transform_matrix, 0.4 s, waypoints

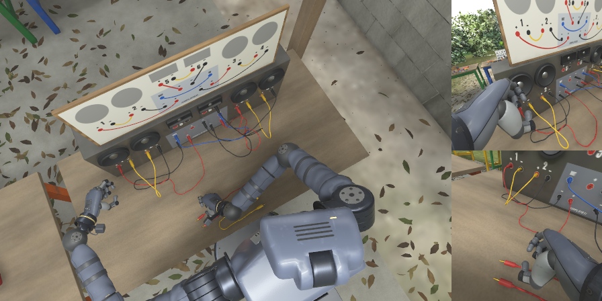R 314 158 54, -13 39 -91, 99 10 -9, 11, tips 17 28 106, 18 66 108, 7 43 75, -10 41 65, -22 39 60. L 506 419 286, 15 -57 -81, -93 19 -31, 12, tips 17 -28 106, 17 -66 108, 7 -44 74, -10 -40 66, -21 -39 60. Base. Camera 171 118 1355, 25 -13 -96, -47 -88 0
right matrix: -0.053 0.991 -0.127 0.314 0.914 0.099 0.392 0.158 0.401 -0.095 -0.911 0.054; gripper: 0.011; thumb: 0.017 0.028 0.106; index: 0.018 0.066 0.108; middle: 0.007 0.043 0.075; ring: -0.010 0.041 0.065; little: -0.022 0.039 0.060
left matrix: -0.335 -0.930 0.150 0.506 -0.798 0.195 -0.571 0.419 0.502 -0.311 -0.807 0.286; gripper: 0.012; thumb: 0.017 -0.028 0.106; index: 0.017 -0.066 0.108; middle: 0.007 -0.044 0.074; ring: -0.010 -0.040 0.066; little: -0.021 -0.039 0.060
base: 0.000 0.000 0.000

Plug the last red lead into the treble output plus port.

right matrix: -0.122 0.978 -0.171 0.298 0.907 0.180 0.382 0.186 0.404 -0.109 -0.908 -0.001; index: 0.017 0.066 0.108; little: -0.021 0.039 0.059
left matrix: -0.335 -0.930 0.150 0.507 -0.798 0.195 -0.571 0.418 0.502 -0.311 -0.807 0.287; gripper: 0.011; thumb: 0.017 -0.028 0.107; little: -0.021 -0.039 0.059
